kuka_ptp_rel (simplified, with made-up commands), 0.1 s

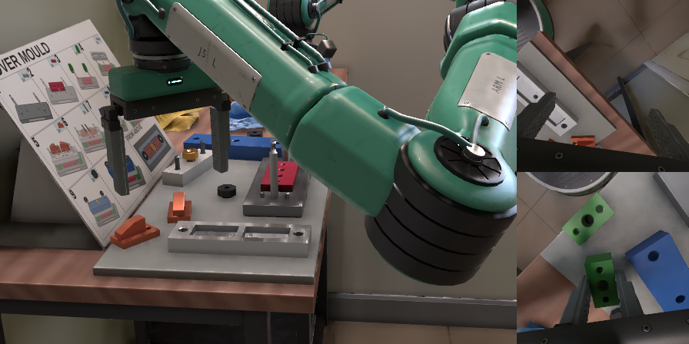R joints 97 27 -99 115 -86 81 -77, 473 -43 920, -1 1 -100, 28 96 0, 29. L joints -22 78 47 118 91 -116 -12, 377 542 1025, 0 0 -100, 56 83 0, 110. Torso joints 578. Base. Camera -40 1187 1298, 41 -85 -34, -91 -42 -3

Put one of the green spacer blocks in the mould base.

R: PTP_REL {A1 0.79, A2 -1.61, A3 1.18, A4 -0.40, A5 1.12, A6 0.78, A7 -1.63}
R: GRIP(19.3)
